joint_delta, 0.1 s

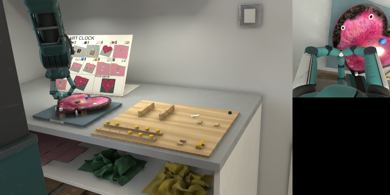R joints -45 29 66 24 -62 141, 418 395 910, 0 0 -100, -20 -98 0, 10, tips 0 -13 136, 11 6 136, -11 7 136. Torso joints 800. Base. Camera -411 -641 1314, 77 55 -32, 56 -82 -7

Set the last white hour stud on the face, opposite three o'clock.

R500500487503511494490t500501499i498497498m502497498 B500500500
